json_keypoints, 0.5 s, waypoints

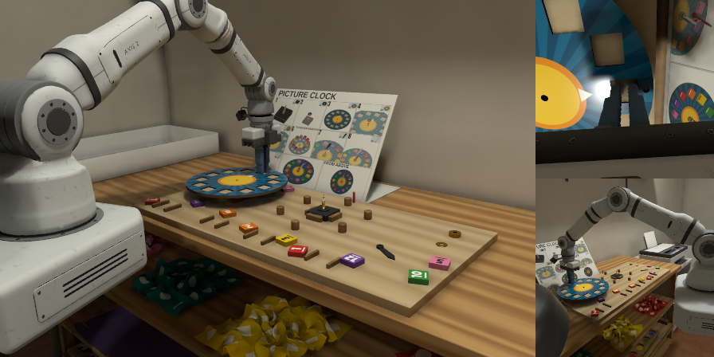R 735 -59 865, 0 0 -100, 95 -32 0, 9. Base. Camera -442 -612 1201, 88 40 -27, 41 -91 -3
{"arm": {"points": [734.5, -59.3, 984.9, 721.5, -54.3, 864.8, 748.6, -63.5, 864.9]}, "base": [0.0, 0.0, 0.000]}

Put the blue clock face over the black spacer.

{"arm": {"points": [734.6, -59.7, 995.9, 713.5, -51.9, 875.8, 757.3, -66.8, 876.1]}, "base": [0.0, 0.0, -0.001]}
